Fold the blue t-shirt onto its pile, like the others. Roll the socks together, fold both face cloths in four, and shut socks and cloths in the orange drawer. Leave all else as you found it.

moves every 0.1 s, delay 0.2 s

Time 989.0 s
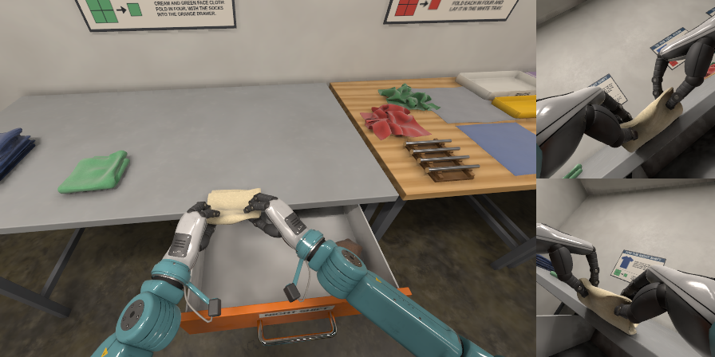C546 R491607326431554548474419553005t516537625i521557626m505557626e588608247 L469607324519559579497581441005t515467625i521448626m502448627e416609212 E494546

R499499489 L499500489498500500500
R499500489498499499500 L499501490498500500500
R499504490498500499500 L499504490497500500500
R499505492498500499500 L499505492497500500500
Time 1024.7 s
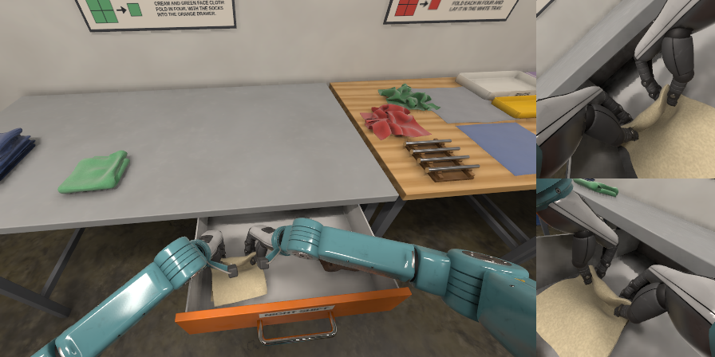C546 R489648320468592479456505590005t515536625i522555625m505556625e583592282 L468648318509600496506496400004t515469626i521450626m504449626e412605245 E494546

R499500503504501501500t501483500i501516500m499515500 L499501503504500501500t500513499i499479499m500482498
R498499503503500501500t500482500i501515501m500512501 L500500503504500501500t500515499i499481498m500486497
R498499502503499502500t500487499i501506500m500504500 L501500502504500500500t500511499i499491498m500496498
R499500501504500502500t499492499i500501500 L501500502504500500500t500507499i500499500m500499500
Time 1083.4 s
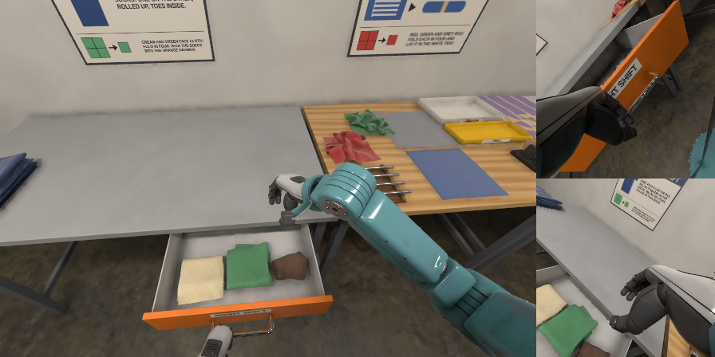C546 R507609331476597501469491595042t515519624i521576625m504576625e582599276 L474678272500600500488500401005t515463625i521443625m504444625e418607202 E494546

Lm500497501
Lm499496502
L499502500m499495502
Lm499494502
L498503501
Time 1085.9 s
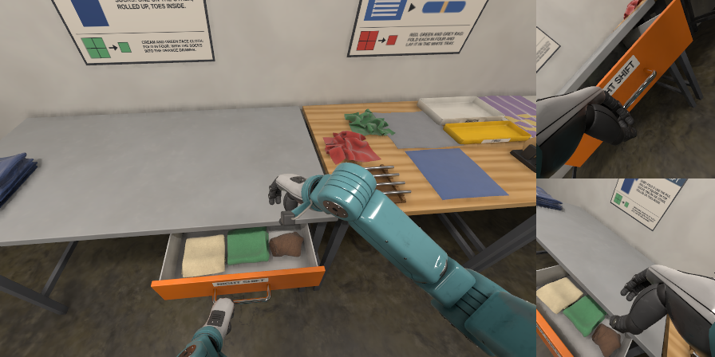C546 R507609331476597501469491595042t515519624i521576625m504576625e582599276 L473681292500599512493512401005t515463625i521443625m504443625e423611212 E494546

L497499520503498500500
L498500520503499500500
L498500520503499500500
L498500521503499500500m500494502
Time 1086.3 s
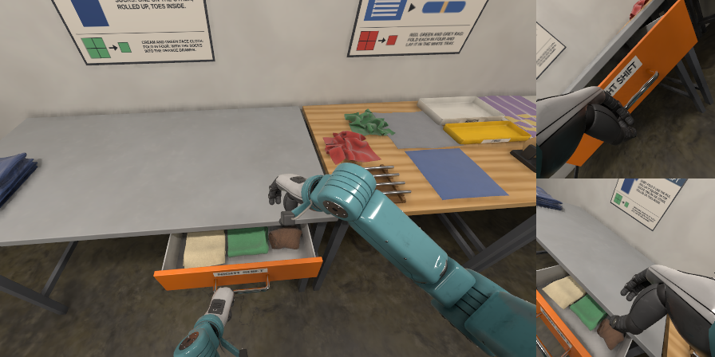C546 R507609331476597501469491595042t515519624i521576625m504576625e582599276 L472681299501599515495515401005t515463625i521443625m504444625e425612215 E494546

L498499520503498500500
L498499520503498500500
L499500520503499500500
L498499520504499500500
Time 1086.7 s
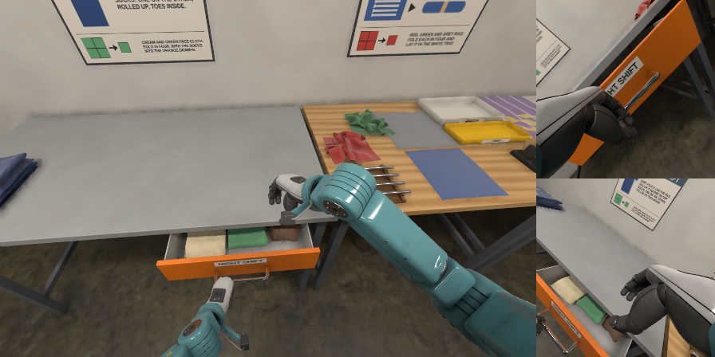C546 R507609331476597501469491595042t515519624i521576625m504576625e582599276 L471681307500598520498520402005t515463625i521443625m504443625e428613220 E494546

L499499520503499500500
L499499519503499500500
L498499519503499500500e503501514
L498500518503499500500
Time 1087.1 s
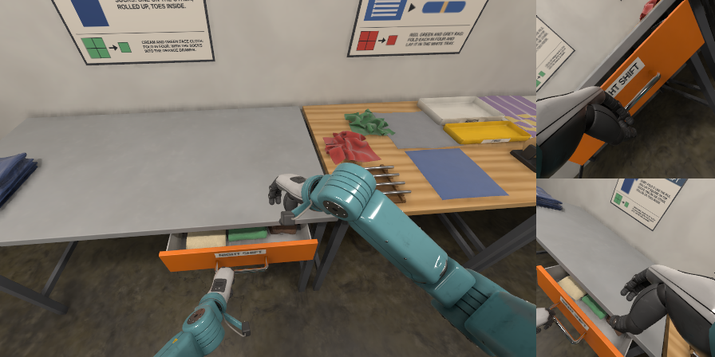C546 R507609331476597501469491595042t515519624i521576625m504576625e582599276 L471681315500597524499524403006t515463625i521443625m504443625e431614225 E494546

L498500518503499500500m499495502
L499499517503498500500
L499499517
L498499516502499500500
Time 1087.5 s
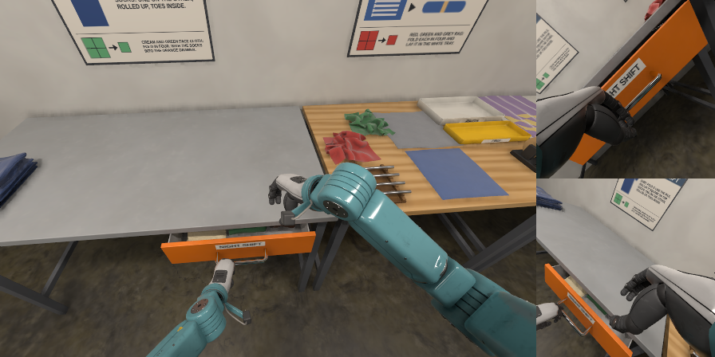C546 R507609331476597501469491595042t515519624i521576625m504576625e582599276 L470681322500596528501528404006t515463625i521443625m504442625e433614229 E494546

L498499515503499500500
L498500514
L499500513502499500500
L499500512m500495502
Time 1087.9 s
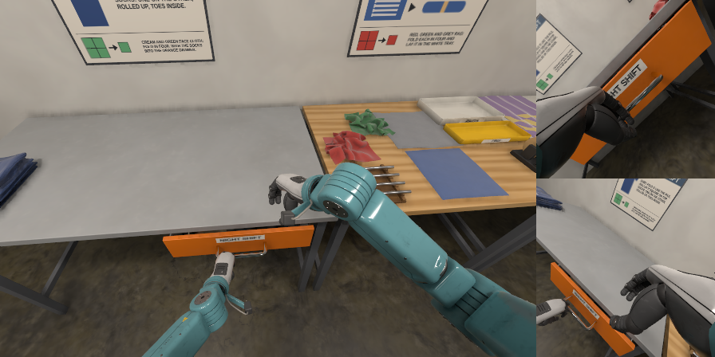C546 R507609331476597501469491595042t515519624i521576625m504576625e582599276 L470681327499595531502531405006t515463625i521443625m504443625e435614233 E494546

L499499511502499500500
L499499510
L499500509m501496501
L499500507501500500500m501498500
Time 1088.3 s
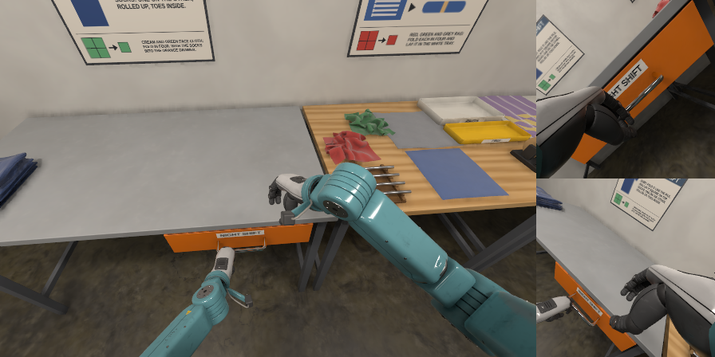C546 R507609331476597501469491595042t515519624i521576625m504576625e582599276 L470681331499594533503533406007t515463625i521443625m504441626e437613235 E494546

L499500504m500502499
L500500504
hold
Lm500498501
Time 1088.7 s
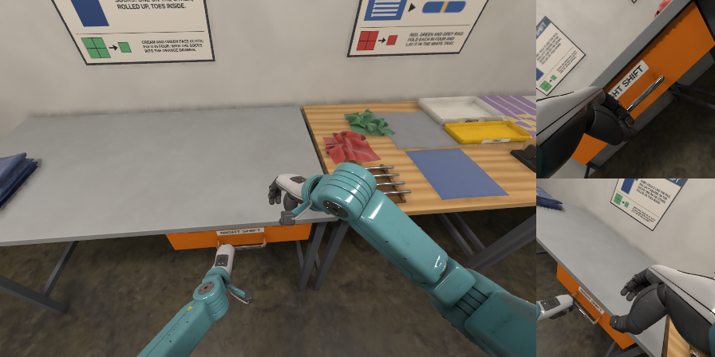C546 R507609331476597501469491595042t515519624i521576625m504576625e582599276 L470681334499594534503534406006t515463625i521443625m504443625e438613237 E494546

L499501501
Lm500497501
Lm500496501
Rt500496500i500503500m500503500 Lt500502500i500497500m500493501
R502500500t500491500i500508500m500509500 L500501497t500508500i500492500m500486502
R505501499500501499500t500486500i500513500m500514500 L500500492t500513500i500487500m500478501
R509502499501502499500t500483500i500516500m500516500 L499497487499500500500t500517500i500484500m500472500
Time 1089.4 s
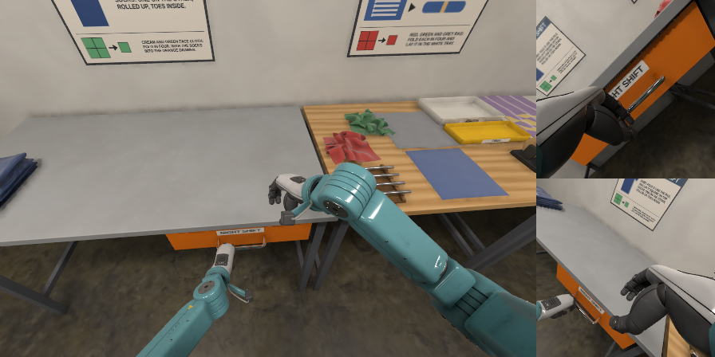C546 R507609331476597501469491595049t515515624i521579625m504579625e583599276 L470681333499594534504534406010t515466625i521440625m504442624e438613237 E494546

R511502498502502499500t500482500i500517500m500517500 L498496484498500500500t500518500i500483500m500475499
R513502498502502499500t500482499i500517499m500517500 L497495482498500500500t500518500i500482500m500483499
R513503497501502498500 L497494483498500500500t500518500i500482500m500489501e487500487
R513504497501502498500 L496493484498500500500t500518500i500482500m500490501
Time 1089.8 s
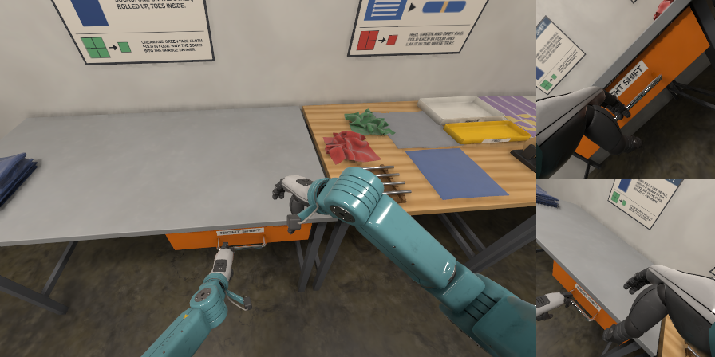C546 R511610330477597504471490595093t515493624i521601625m504601626e586599273 L469679327499595532504532406057t515487625i521419625m504411624e435614231 E494546

R513505497501502498500 L495490486497500500500t500518499i500486500m500488501
R515506496501502498500 L493488486497500500500t501514498i500491499m500489500
R515506495501503498500 L490485487497500500500i500493499
R516507495501503498500 L488483487497500500500
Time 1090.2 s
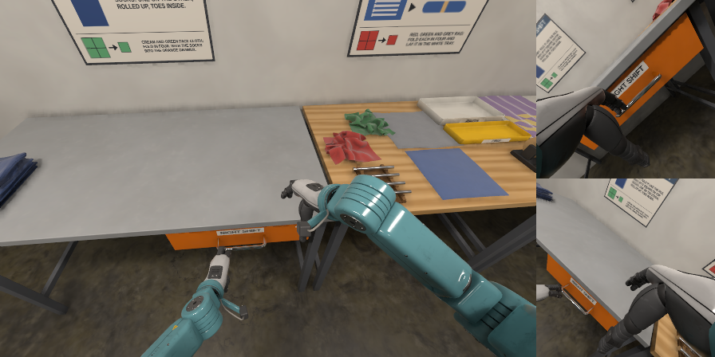C546 R517612329480598506474489596096t515487623i521606624m504606625e591599270 L467675321499596529504529404096t515509624i521399625m504397626e429613226 E494546

R515508494502502498500 L488480488497500500500
R516509494502502498500 L487479488
R516509494501503498500 L486478489498500500500
R515509495501503498500 L486478490497500500500
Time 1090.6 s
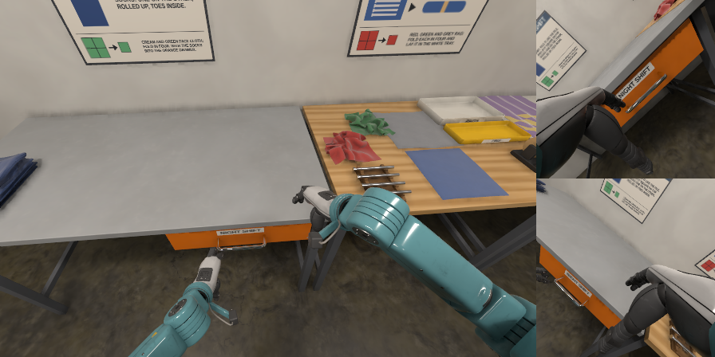C546 R523615327483598509476487596096t515487623i521606624m504606625e595599266 L462668316499597525504526403096t516512623i521394624m504394625e423612222 E494546

R515508495502503497500 L486478492497500500500
R515508495 L487479494497499500500
R514508495501503498500 L487480495e483493500
R513507496501503498500 L487480496499499500500
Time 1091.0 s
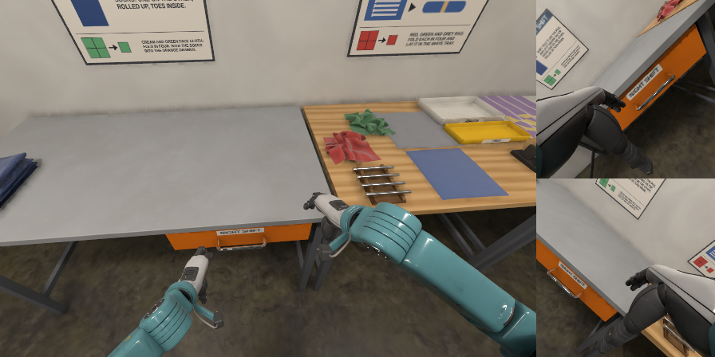C546 R531619325487598512480486597096t515487623i521606624m504606625e602598259 L456658311499598522504522402096t515512623i521394624m504394625e413609218 E494546

R513507496501503497500 L487480496499499500500
R513507496501503497500 L487480496
R513507495501503498500 L487479497499499500500
R513507496501502498500 L487479497499498500500
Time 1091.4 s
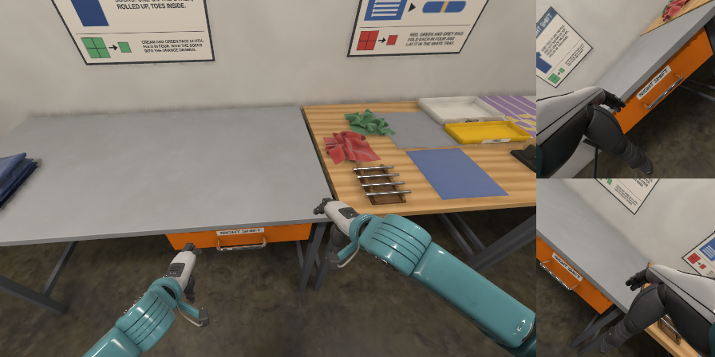C546 R537622323491599514484485598096t515487623i521606624m504606625e605597254 L450649309499598520505520402096t516512623i521394624m504394625e406606218 E494546

R513507496501502498500 L487479497
R513507496501503498500 L486479497499499500500
R512507496501503498500 L486479498
R511506497501503497500 L487479498499499500500
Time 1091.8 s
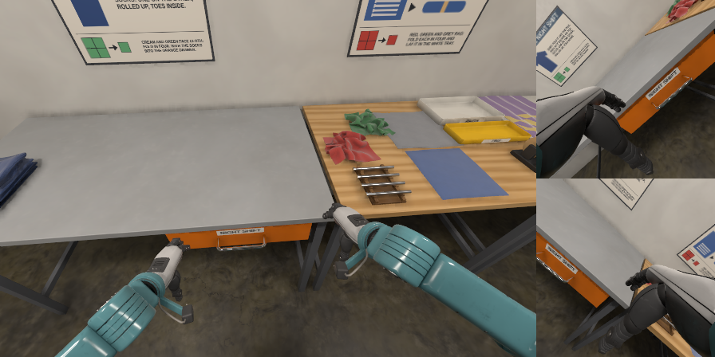C546 R542625321494599515487484598096t515487623i521606624m504606625e608596249 L445640308499598519507519402096t516512623i521394624m504394625e401603217 E494546

R511506497501503497500 L487479498499498500500
R509505497 L489483499
R506504498501501499500 L493488500
R503502499 L497494500
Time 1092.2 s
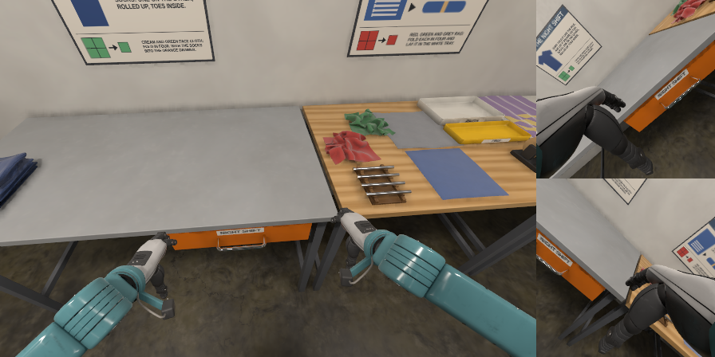C546 R547627320498599517490483598096t515487623i521606624m504606625e610594246 L439632307499598518509518402096t516512623i521394624m504394625e396599218 E494546

hold
hold
hold
hold
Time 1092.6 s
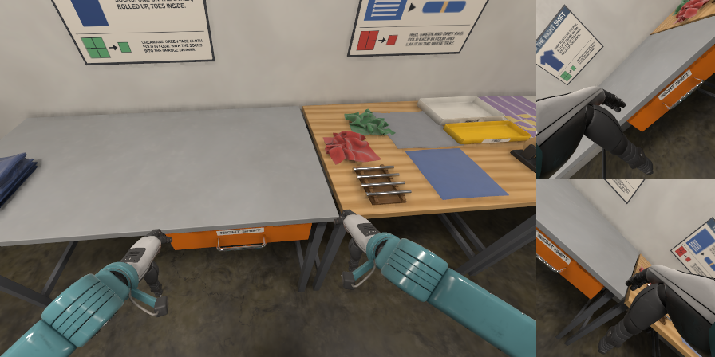C546 R548627320498598518491482598096t515487623i521606624m504606625e611594245 L438630307499598518509518402096t516512623i521394624m504394625e395599218 E494546

hold
hold
hold
hold
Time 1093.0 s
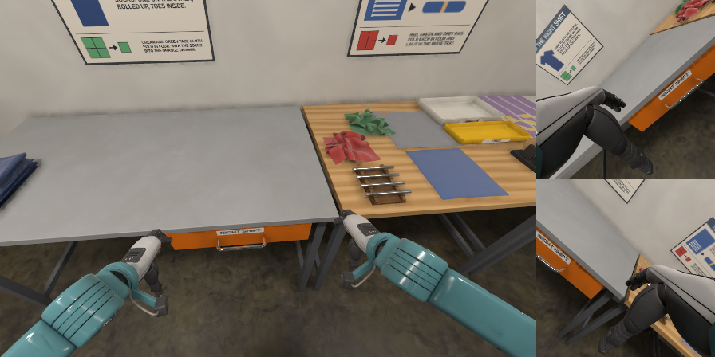C546 R548627320498598518491482598096t515487623i521606624m504606625e611594245 L439630307499598518509518402096t516512623i521394624m504394625e395599218 E494546

hold
hold
hold
hold
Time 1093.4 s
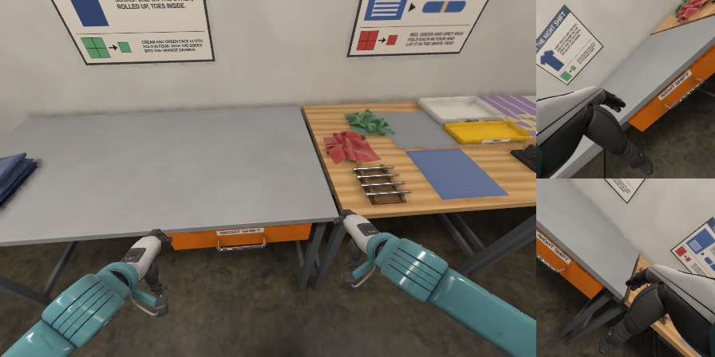C546 R548627320498598518491482598096t515487623i521606624m504606625e611594245 L439630307499598518509518402096t516512623i521394624m504394625e395599218 E494546

done
